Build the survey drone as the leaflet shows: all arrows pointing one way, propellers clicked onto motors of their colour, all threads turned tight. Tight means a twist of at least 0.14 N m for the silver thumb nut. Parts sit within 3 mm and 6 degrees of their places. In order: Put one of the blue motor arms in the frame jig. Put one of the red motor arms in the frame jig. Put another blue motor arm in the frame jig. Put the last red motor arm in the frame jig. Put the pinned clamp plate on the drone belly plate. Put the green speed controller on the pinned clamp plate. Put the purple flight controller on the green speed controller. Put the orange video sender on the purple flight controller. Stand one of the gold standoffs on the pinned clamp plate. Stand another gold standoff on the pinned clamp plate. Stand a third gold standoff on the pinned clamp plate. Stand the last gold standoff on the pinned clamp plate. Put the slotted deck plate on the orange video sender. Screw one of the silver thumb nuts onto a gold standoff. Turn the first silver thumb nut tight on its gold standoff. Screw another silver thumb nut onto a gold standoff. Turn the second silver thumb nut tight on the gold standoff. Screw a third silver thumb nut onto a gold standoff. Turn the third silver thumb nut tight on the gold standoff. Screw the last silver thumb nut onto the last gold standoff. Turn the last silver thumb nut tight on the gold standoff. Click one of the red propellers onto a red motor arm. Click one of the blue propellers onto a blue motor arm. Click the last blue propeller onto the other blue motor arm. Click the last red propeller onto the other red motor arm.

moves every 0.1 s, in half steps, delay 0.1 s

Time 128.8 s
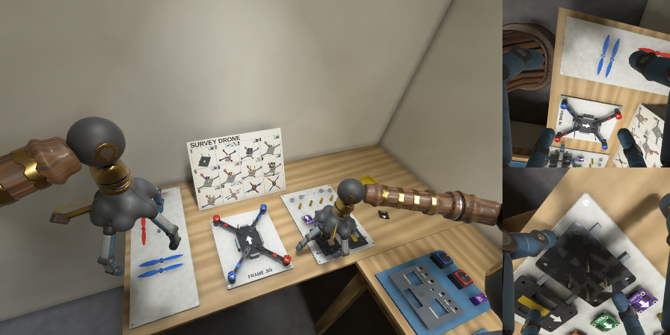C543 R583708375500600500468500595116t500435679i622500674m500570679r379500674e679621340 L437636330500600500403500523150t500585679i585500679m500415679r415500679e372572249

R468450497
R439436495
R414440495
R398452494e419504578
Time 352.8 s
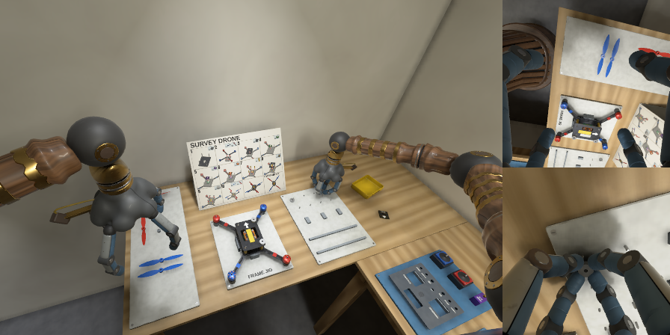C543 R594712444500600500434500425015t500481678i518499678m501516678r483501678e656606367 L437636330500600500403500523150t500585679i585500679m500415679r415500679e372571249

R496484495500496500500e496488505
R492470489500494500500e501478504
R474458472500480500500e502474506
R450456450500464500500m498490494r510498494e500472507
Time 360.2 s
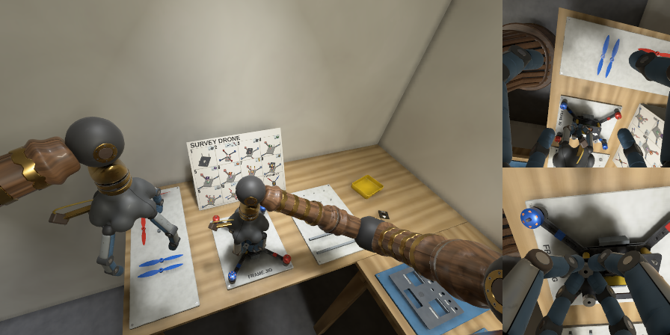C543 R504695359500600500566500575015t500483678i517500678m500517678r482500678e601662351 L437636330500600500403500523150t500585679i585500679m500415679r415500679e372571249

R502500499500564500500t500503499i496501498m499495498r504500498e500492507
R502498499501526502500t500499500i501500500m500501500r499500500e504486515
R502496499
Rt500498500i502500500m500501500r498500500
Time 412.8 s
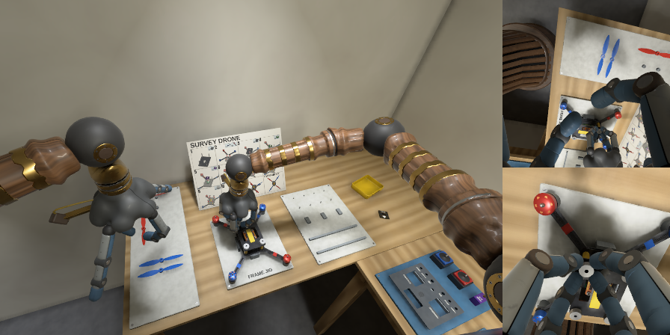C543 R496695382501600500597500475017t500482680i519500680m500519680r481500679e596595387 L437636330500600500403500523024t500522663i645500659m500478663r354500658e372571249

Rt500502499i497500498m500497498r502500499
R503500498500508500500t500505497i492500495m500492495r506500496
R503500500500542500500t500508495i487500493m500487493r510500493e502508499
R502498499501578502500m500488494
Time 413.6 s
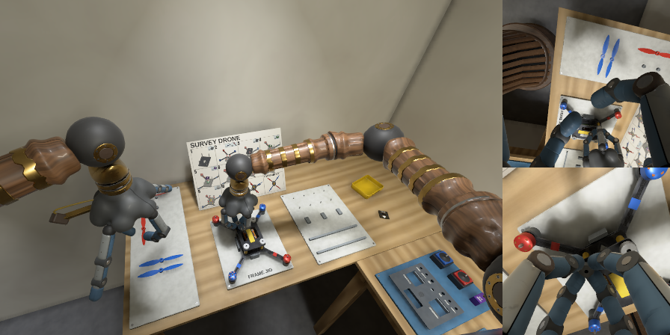C543 R495695382500600500543500410015t500483679i517499679m501517679r483501678e597601386 L437636330500600500403500523024t500522663i645500659m500478663r354500658e372571249

R503498498500596500500
R503498498500596500500e504524495
R503498498501596502500
R502498499500596500500e502526493
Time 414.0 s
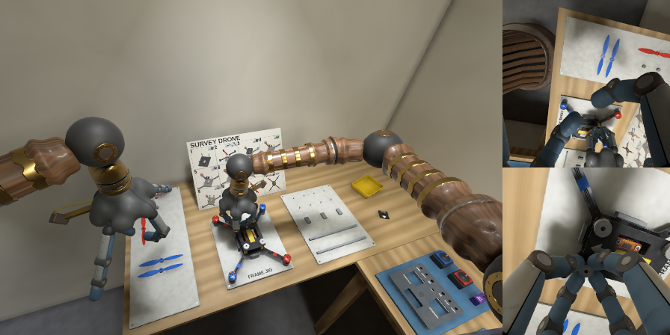C543 R496695382500600500471500404015t500483679i517499679m501517679r483501678e599606385 L437636330500600500403500523024t500522663i645500659m500478663r354500658e372571249

R502498499500596500500i488503494m498488494r510497495
R502498499500596500500e500526493
R502498499500596500500
R502498499500596500500
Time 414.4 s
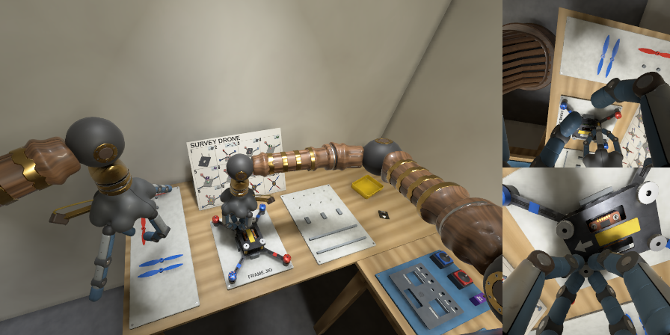C543 R496695382500600500414500449015t500483679i517500679m500517679r483500678e599612383 L437636330500600500403500523024t500522663i645500659m500478663r354500658e372571249

R502498499500596500500e500532490
R503498498500596500500
R503498498500596500500e496532488
R502500499500596500500
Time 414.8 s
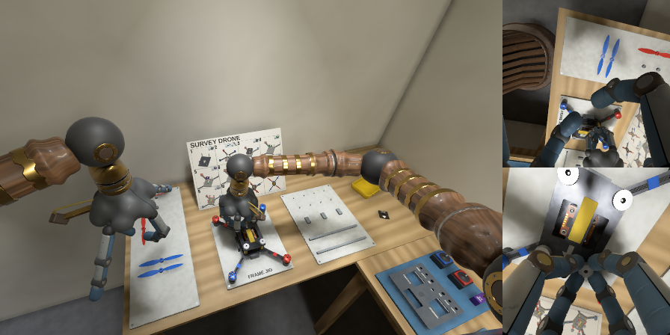C543 R496695382500600500402500521015t500483679i517500679m500517679r482500679e600620381 L437636330500600500403500523024t500522663i645500659m500478663r354500658e372571249

R502498499502596499500e495534486
R503498498502596499500
R502500499500598500500e495536484
R502498499501600502500
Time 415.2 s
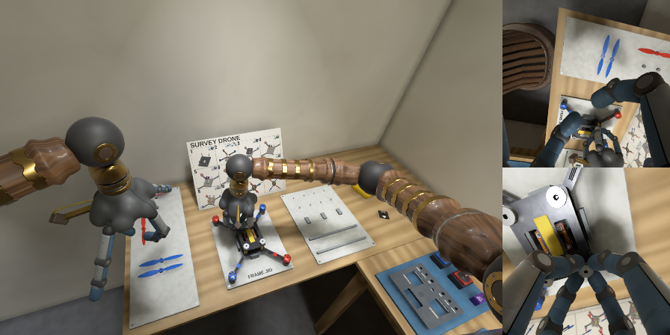C543 R495695382500600500442500582015t500483679i517500679m500517679r482500679e600628377 L437636330500600500403500523024t500522663i645500659m500478663r354500658e372571249

R503500498501600502500e494540479
R503500498500600500500
R502498499500600500500e488540477
R502498499500600500500
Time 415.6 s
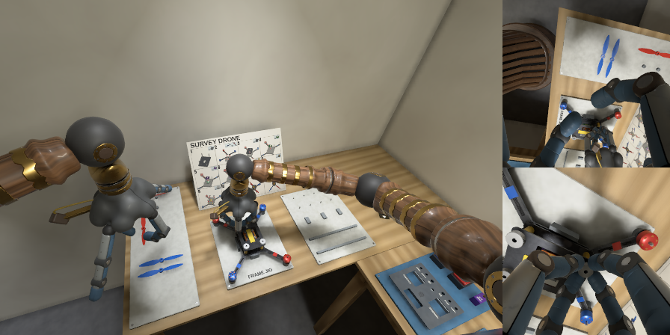C543 R495695382500600500516500599015t500483679i517500679m499517679r482500679e599637372 L437636330500600500403500523024t500522663i645500659m500478663r354500658e372571249

R503500498500600500500i489502494r511499494e486540475
R503500498502600499500
R502500499502602499500e483540470
R502498499500602500500t500507496i491502495m500490495r509499495
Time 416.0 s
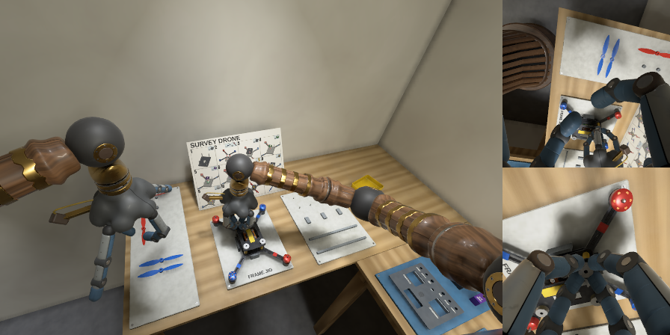C543 R496695382500600499581500559015t500483679i517500679m500517679r482500679e596646366 L437636330500600500403500523024t500522663i645500659m500478663r354500658e372571249

R503498498501570502500t500503499i496501498m500496498r504499498
R503496498503526500500t500499500i501500500m500500499r500499500
Rt500499500i501500500m500501500r499500500
R502496499t500498500i501500500m499501500r498500500
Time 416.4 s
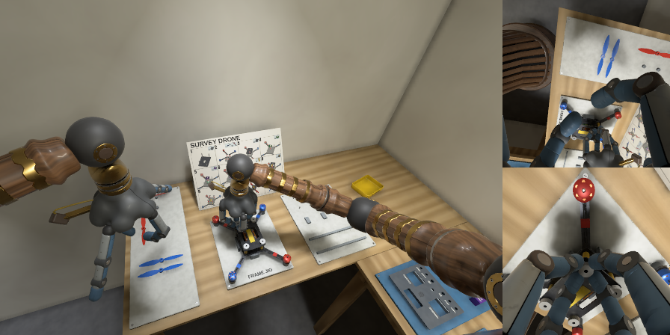C543 R496695382500600500595500531018t500481679i519500679m500518679r481500679e595651362 L437636330500600500403500523024t500522663i645500659m500478663r354500658e372571249

Rt500498500i502500500m499502500r497500500e496492508
R502498499500500500500t500496500i505500500m500505500r495500500
Rt500495499i506500499m500506499r495500500
Rt500496500
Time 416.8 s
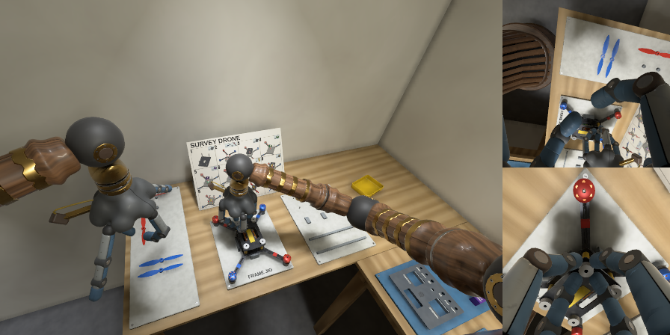C543 R495695382500600500595500532025t500477679i522500679m500522679r477500679e595650363 L437636330500600500403500523024t500522663i645500659m500478663r354500658e372571249

R503498498500480500500t500498500
R503496498500436500500m500501500e508470524
R502496499500406500500
R503498500500398500500e512452533
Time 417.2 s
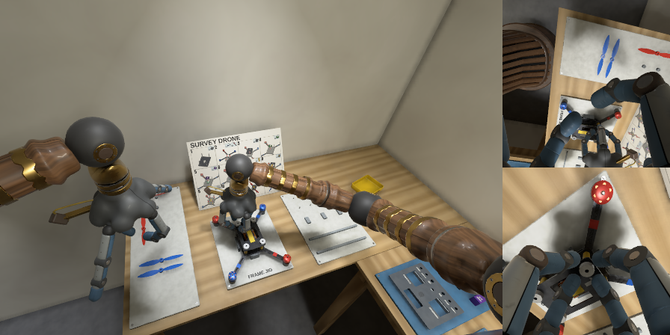C543 R495694382501600501574499568030t500475679i525500678m500525679r475500679e596645367 L437636330500600500403500523024t500522663i645500659m500478663r354500658e372571249

R503498500498398501500
R504496499498400501500e509454528
R503498498498400501500
R502498499500400500500e504456525
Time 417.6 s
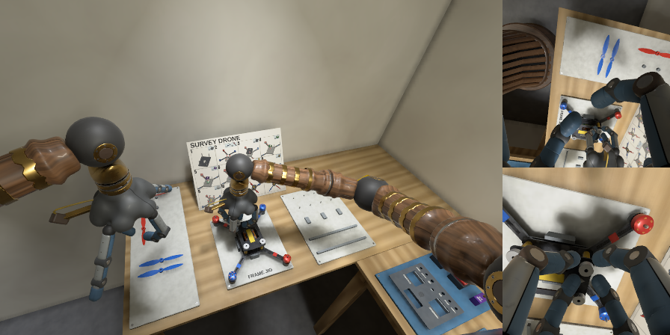C543 R496694382500600500505500600030t500475679i525500678m500525679r475500679e599635373 L437636330500600500403500523024t500522663i645500659m500478663r354500658e372571249

R502498499500400500500
R503498500500402500500e501458522
R504498499500404500500
R503498498497404500500
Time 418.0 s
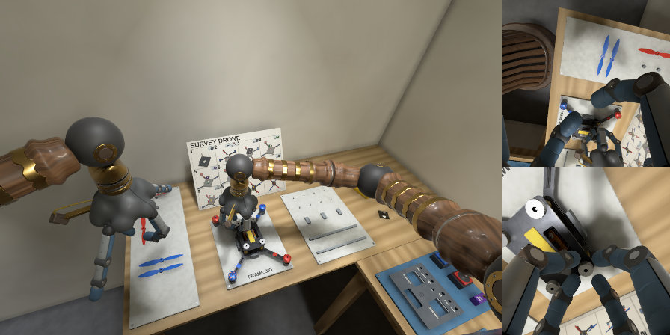C543 R496694382500600501435499576030t500475679i525500678m500525679r475500679e600626378 L437636330500600500403500523024t500522663i645500659m500478663r354500658e372571249

R502498499497404500500e496460518
R503498500500404500500
R502498499500404500500
R502498496500404500500e497468512
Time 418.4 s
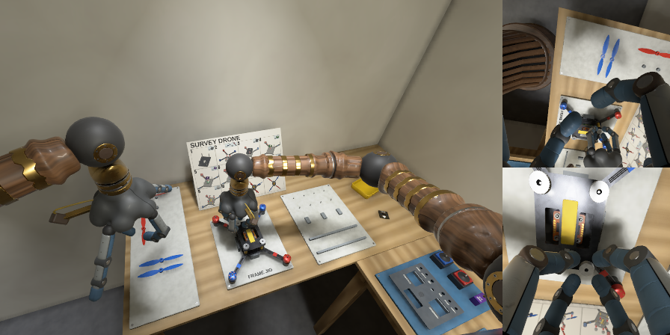C543 R495694382500600500401500512030t500475679i525500678m500525679r475500679e600618381 L437636330500600500403500523024t500522663i645500659m500478663r354500658e372571249

R503496500500406500500
R503498500498404501500e496468511
R503498498498404501500
R503498498500404500500
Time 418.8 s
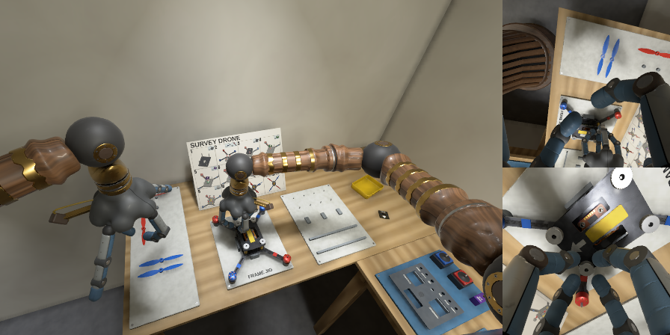C543 R496694382500600500419500442030t500475679i525500678m500525679r475500679e599611384 L437636330500600500403500523024t500522663i645500659m500478663r354500658e372571249

R502498499500404500500e489468508
R502498499500404500500
R502498499500404500500
R503500498500404500500e494480505
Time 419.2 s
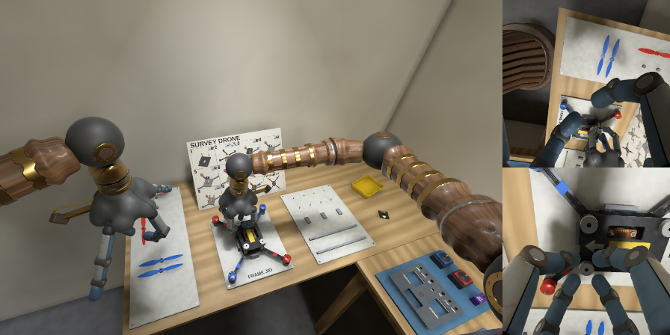C543 R495694382501600500479500402030t500475679i525500678m500525679r475500679e598605385 L437636330500600500403500523024t500522663i645500659m500478663r354500658e372571249

R503498498498404501500
R504496499498404501500e494476505
R504498499501406502500
R502500499501406502500
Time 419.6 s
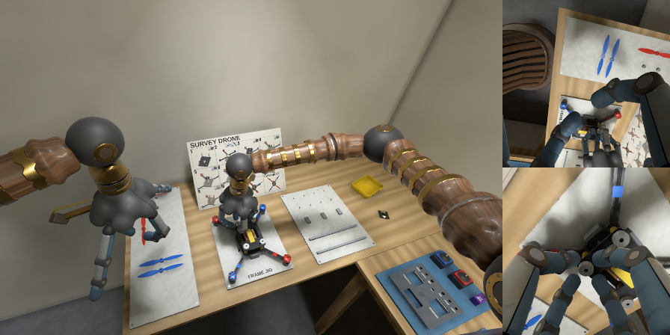C543 R496694382500600500550500414030t500475679i525500678m500525679r475500679e597599386 L437636330500600500403500523024t500522663i645500659m500478663r354500658e372571249

R502500499500404500500e488478504
R502500499500404500500
R502498499500414500500
R503500498498448501500
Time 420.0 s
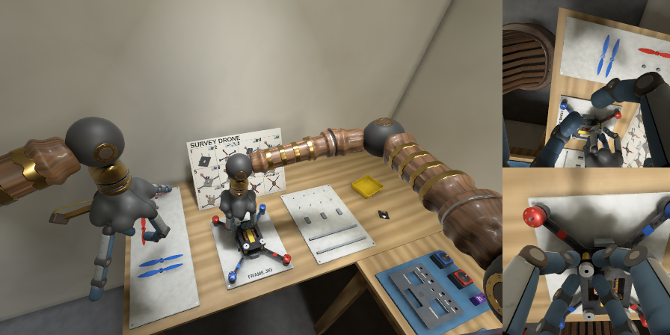C543 R495694382501600500595500467030t500475679i525500678m500525679r475500679e596595387 L437636330500600500403500523024t500522663i645500659m500478663r354500658e372571249

hold
hold
hold
hold
Rt500501500
